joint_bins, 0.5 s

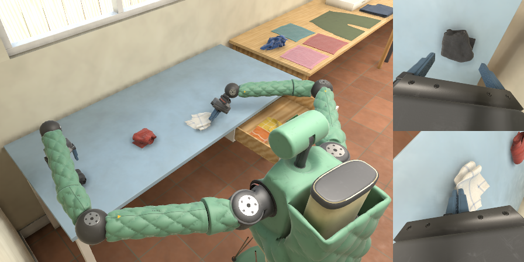R joints 93 48 -94 106 -69 53 -112, 780 -81 835, 6 63 -78, 29 73 62, 3. L joints 114 73 -106 77 95 -98 15, 755 762 941, 0 -1 -100, -20 98 -1, 105. Torso joints 462. Base. Camera -438 757 2031, 64 -39 -66, -52 -85 -1

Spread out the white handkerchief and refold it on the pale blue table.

124 133 128 135 121 118 119 2 128 128 128 128 128 128 128 244 128 128 128 128
